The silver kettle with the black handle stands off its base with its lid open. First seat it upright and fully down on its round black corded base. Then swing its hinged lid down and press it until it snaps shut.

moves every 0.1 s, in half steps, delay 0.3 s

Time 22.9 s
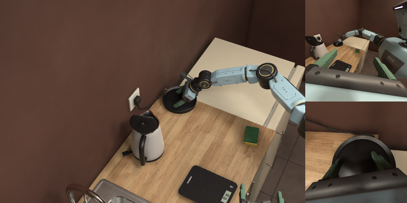C548 R514900613438577516525500597090e617835588 L575802424514525596597515482110e612845352

R483506479500534500500
R483506479500534500500
R483506479500534500500e456492477
R483506477500534500500e454492473
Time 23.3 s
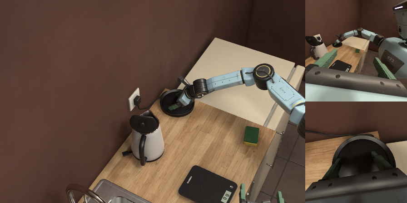C548 R510900608443576531548500588090e611834585 L575802424514525596597515482110e612845352

R484506476500534500500e453494471
R485506478497534499500e455496466
R485506478497534499500e451498461
R484506476500534500500e452498459
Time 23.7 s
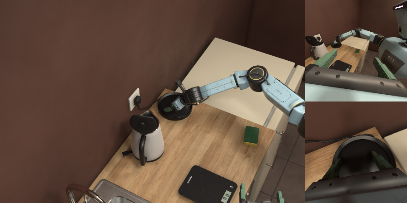C548 R507900604453576545568500573090e602832580 L575802424514525596597515482110e612845352

R484506476500534500500
R485506478498532501500
R488506479498530501500
R491506480498526501500
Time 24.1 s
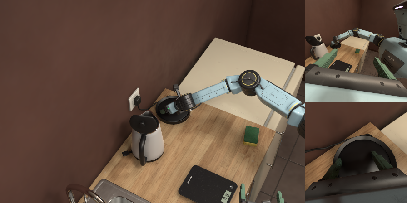C548 R504900599466576555585500553090e591832571 L575802424514525596597515482110e612845352

R491506482498522501500
R493506486498518501500
R493506490498512501500
R495506494498506501500
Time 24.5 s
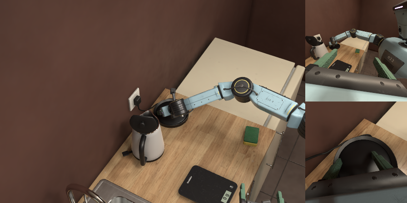C548 R502900596478576561594500534091e584833563 L575802424514525596597515482110e612845352

hold
hold
R500506500496508500500
R502506499494514501500
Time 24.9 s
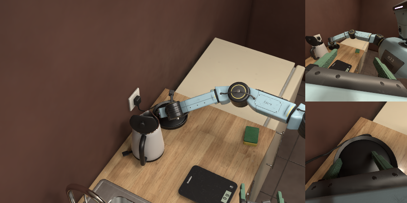C548 R501900594483576562596500527090e582834559 L575802424514525596597515482110e612845352

R504506500494518501500
R506506499491522500500
R506506499491522500500
R504504500494518501497
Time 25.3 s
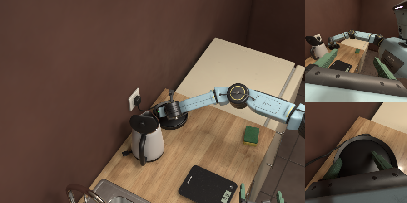C548 R501900594487578562598500521090e580835557 L575802424514525596597515482110e612845352

R509486500496510502500
R514466498498502501496
R520452486503490501500
R525450468506480499500
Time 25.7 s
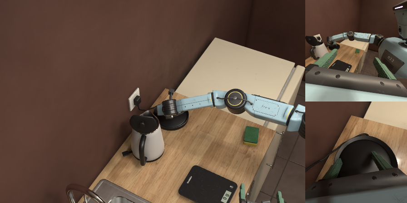C548 R503900594496581559600500507087e578836553 L575802424514525596597515482110e612845352

R528458456508472498500
R526468448510466498497
R525474444510466498500
R526474443512466497500e534482530
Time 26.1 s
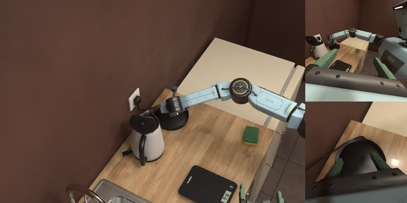C548 R508890589490579561598499518083e587827566 L575802424514525596597515482110e612845352

R526474443512466497500
R526474443510464498496
R525474444510464498500
R522474443510466498497
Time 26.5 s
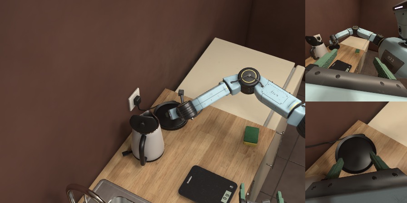C548 R514883577475574562590495543080e595824574 L575802424514525596597515482110e612845352

R518476440510466498500
R512476441510466498500
R505478440512466497500
R498478439512464497496
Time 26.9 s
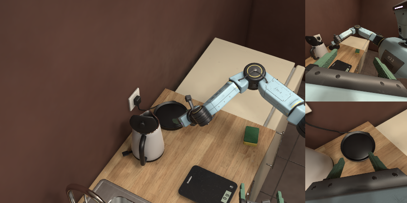C548 R519877565459570559575490565073e600823578 L575802424514525596597515482110e612845352

R491482438510464498500
R486484438510466498500
R478486435510466498500
R470486432510466498500
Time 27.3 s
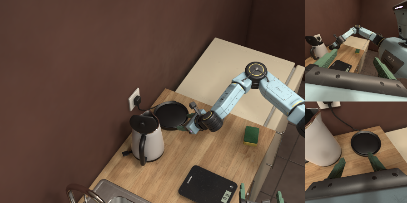C548 R520872551445566552555482582069e600822577 L575802424514525596597515482110e612845352

R464488433510466498500e475480474
R457490432510464498497e473478471
R447492430510464498500
R438494430510466498500
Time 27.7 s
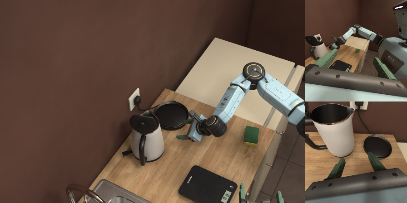C548 R515869537434563541532474591069e594819572 L575802424514525596597515482110e612845352

R431496429510466498500
R427498428508466498494
R433500438508470498500e466494452
R444500451506476499500e473492457
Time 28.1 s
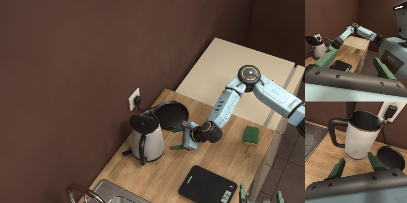C548 R502868521427562527506466594069e586816563 L575802424514525596597515482110e612845352

R463500469504484500500
R478500482503490501500
R489498492
hold
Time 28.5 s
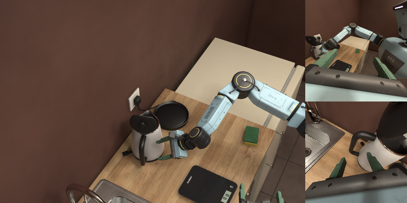C548 R489868508423562515486461591063e580815553 L575802424514525596597515482110e612845352

hold
hold
hold
hold
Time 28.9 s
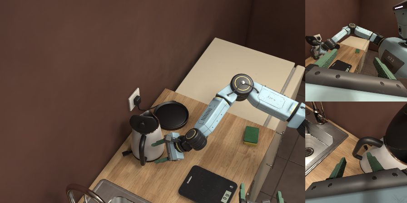C548 R487868507422562513484460590063e579815552 L575802424514525596597515482110e612845352

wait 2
R483512506
R467526509
R456538510
R451542510
R451540510
R453536509
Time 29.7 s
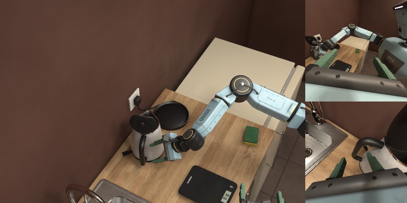C548 R482871508422562513484460590063e577818549 L575802424514525596597515482110e612845352

R463528506
R476520505
R488510503
R496504500
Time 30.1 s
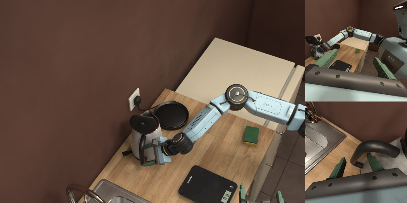C548 R471880510422562513484460590063e573824542 L575802424514525596597515482110e612845352

hold
R500500500500500500460
R500500500500500500460
R500500500500500500460
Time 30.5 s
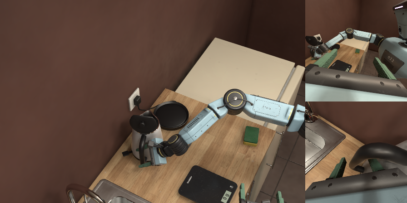C548 R469882510422562513484460590063e572825541 L575802424514525596597515482110e612845352

R500500500500500500460
R501498502502500499490
R501500502504500500490
R501500502504500500490
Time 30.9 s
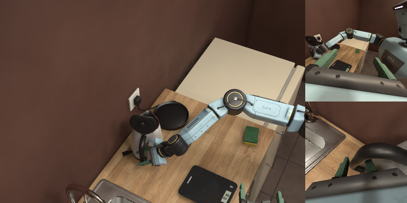C548 R469882510422562513484461591041e572826541 L575802424514525596597515482110e612845352

hold
hold
hold
hold
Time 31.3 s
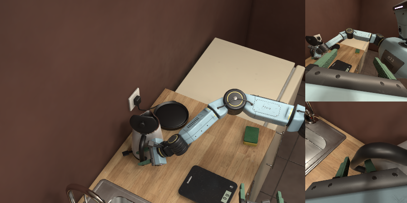C548 R469882510422562512484462591040e572826542 L575802424514525596597515482110e612845352

R502488504
R504476503
R505456506e504472503
R509438509e508462507
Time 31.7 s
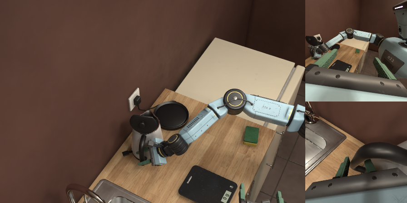C548 R469882510422562512484462591040e573826542 L575802424514525596597515482110e612845352

R524428518
R540438528
R554458543509500500500
R565478553506500499500
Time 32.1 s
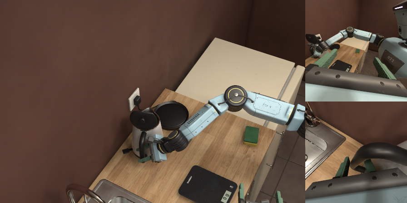C548 R470874512422562511484464592040e575820546 L575802424514525596597515482110e612845352

R567488562
R562490566506500499500
R554492572e552502559
R547492577507500501500e557518559
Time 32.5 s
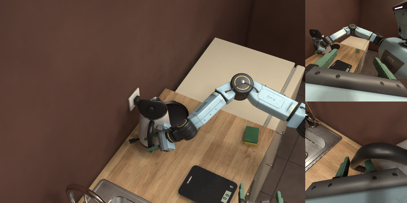C548 R482868522422562510484465592040e585818562 L575802424514525596597515482110e612845352

R538492577507498501500e553528552
R532494578
R524494570
R518494562508500498500
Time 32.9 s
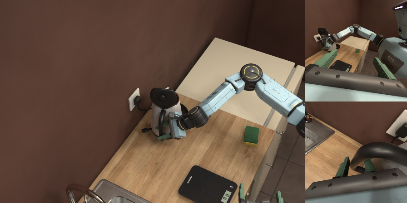C548 R493868538422562510485466593040e599823577 L575802424514525596597515482110e612845352

R510496550
R509496542513500499500
R506496531513500500500
R503494521513500500500
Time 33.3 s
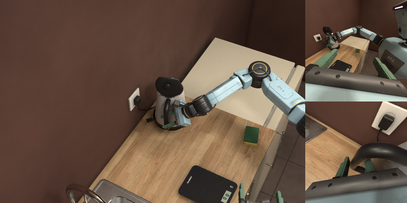C548 R497869554422562508484468593040e607827583 L575802425514525596597515482110e612845352

hold
hold
R504492498513500499500
hold
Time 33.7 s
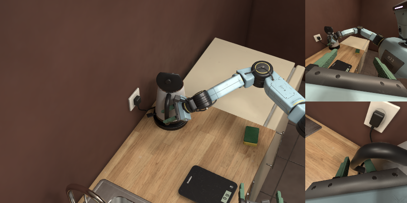C548 R497869560422562509484466593040e609828584 L575802425514525596597515482110e612845352

hold
hold
R503492501511500499500
R503498501
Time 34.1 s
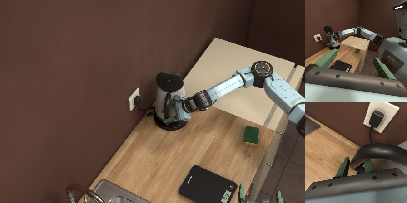C548 R497869560422562510484465592040e609827584 L575802425514525596597515482110e612845352

R502506504
R500514504
R500518504
R501516502
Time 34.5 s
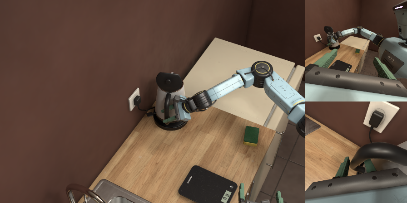C548 R497870560422561510484464592040e609828584 L575802425514525596597515482110e612845352

R502510499508500498500
R504506498
R503504496509500500500
R503504496506500499500
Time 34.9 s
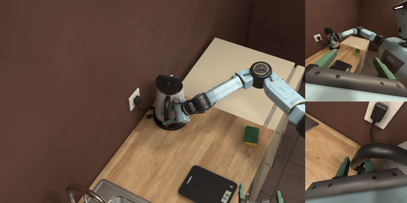C548 R497875560422562510484465592040e608829583 L575802425514525596597515482110e612845352

R503504496504500498500
R504500498504500500505
R504498500506500499500
R503496501506500499490
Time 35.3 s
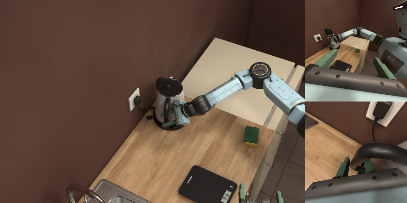C548 R496877560422561510484465592039e607829583 L575802424514525596597515482110e612845352

R503496501508500498509
R501502502498500501525
hold
hold
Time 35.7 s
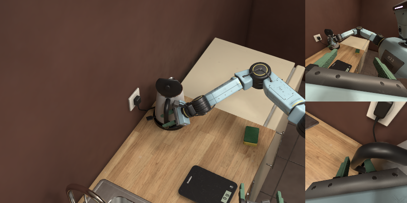C548 R497878559422561510484464592039e607829583 L575802424514525596597515482110e612845352

hold
hold
hold
hold
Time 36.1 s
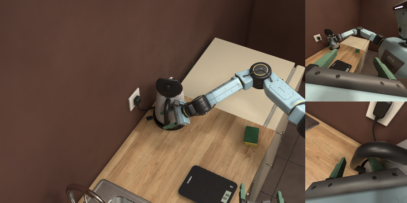C548 R497878560421561509484465592064e608829583 L575802424514525596597515482110e612845352

R518488496
R536474492
R553458491497502499500
R560444487495506498479
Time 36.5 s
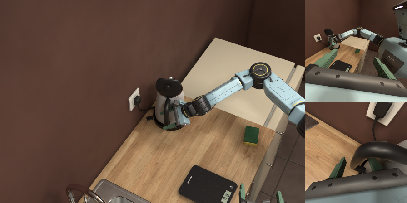C548 R498877559422561509484465592064e609829584 L575802424514525596597515482110e612845352

R544426486488512497500
R523412487482518495464
R504408489477524493500
R490410494475526494480
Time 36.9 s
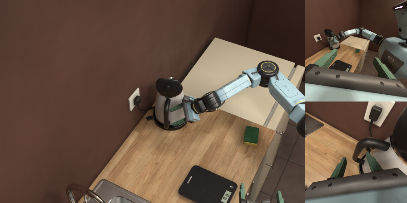C548 R509864557422562510488470595045e617831588 L575802424514525596597515482110e612845352

R477416507475526494500e463456478
R466422521477524493490e464452475
R462436536480520494500
R467454542485516496500
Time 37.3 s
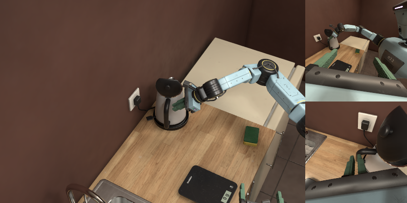C548 R508845556428568512505488599010e611824585 L575802424514525596597515482110e612845352

R481470549490510498500
R497486555496506500500
R507494561
R512498563
